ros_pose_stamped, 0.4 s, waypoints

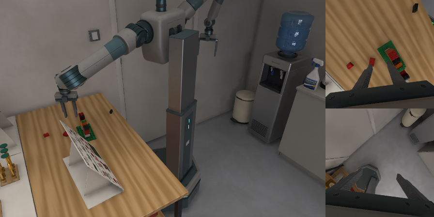R -43 -537 326, 0 0 -100, -95 -31 0, 128. L 415 523 142, 0 0 -100, -80 -61 1, 54. Base. Camera -821 1315 1030, 46 -71 -53, -84 -55 0
right_pose: {position: {x: -0.0427, y: -0.5374, z: 0.3263}, orientation: {x: -0.809, y: 0.588, z: -0.001, w: 0.002}}
right_gripper: {position: 0.1280}
left_pose: {position: {x: 0.4153, y: 0.5228, z: 0.1423}, orientation: {x: 0.896, y: -0.444, z: -0.001, w: 0.003}}
left_gripper: {position: 0.0544}
base: {forward: 0.0000, left: 0.0000, turn_left: 0.000}

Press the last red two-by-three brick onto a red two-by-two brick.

right_pose: {position: {x: -0.0426, y: -0.5375, z: 0.3262}, orientation: {x: -0.809, y: 0.588, z: -0.001, w: 0.002}}
left_pose: {position: {x: 0.4406, y: 0.5746, z: 0.0422}, orientation: {x: 0.800, y: -0.601, z: -0.002, w: -0.001}}
base: {forward: -0.0001, left: 0.0001, turn_left: 0.000}
